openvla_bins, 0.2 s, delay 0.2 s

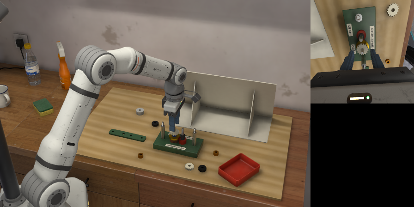R 74 81 1621, 2 84 55, -36 52 -77, 41. Base. Camera 1077, -2 -83 -55

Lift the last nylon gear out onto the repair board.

128 131 129 128 128 128 95 128 128 128
